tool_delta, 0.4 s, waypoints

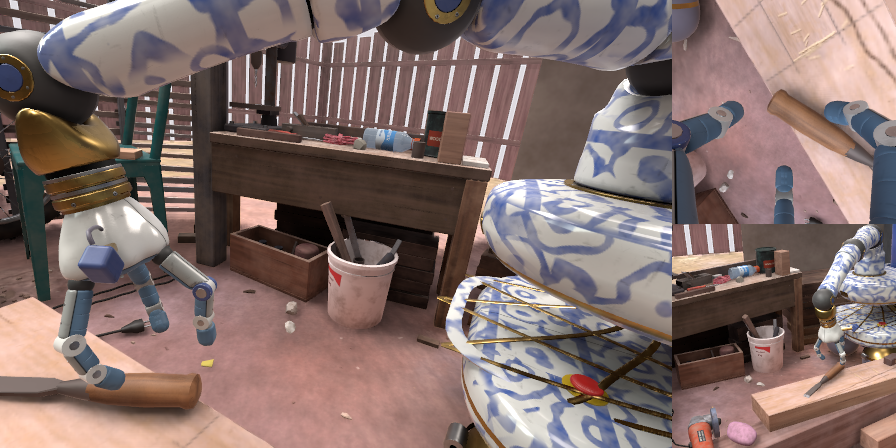R -157 241 297, 31 95 0, -95 31 2, 80, tips 0 -48 147, 41 24 146, -41 24 146. Camera 547, 3 31 95, 100 -10 0

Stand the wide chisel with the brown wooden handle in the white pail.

R500501508500500500481t500512500i490494500m510494500
